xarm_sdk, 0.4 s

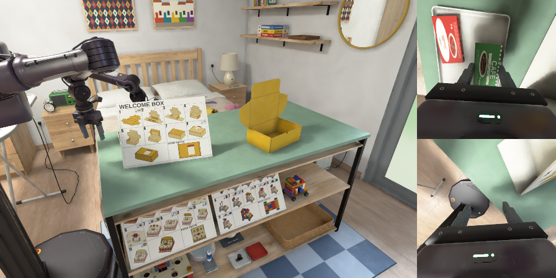R 311 -69 147, 6 4 -100, 58 -82 0, 73. L 636 23 47, 20 -6 -98, -27 -96 1, 55. Base. Camera 71 -1136 613, 58 67 -45, 75 -66 -2
right.set_servo_cartesian([311.2, -68.9, 147.0, 179.8, -4.0, 35.2])
right.set_gripper_position(562)
left.set_servo_cartesian([636.5, 23.1, 47.4, 179.6, -12.4, -15.7])
left.set_gripper_position(427)
base.move(0.0, 0.0, 0.0)

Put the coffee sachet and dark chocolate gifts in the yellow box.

right.set_servo_cartesian([310.6, -68.8, 146.8, 179.8, -4.1, 35.2])
left.set_servo_cartesian([588.6, 56.1, 109.0, 178.3, -12.1, -12.5])
left.set_gripper_position(359)
base.move(0.1, 0.2, 0.0)
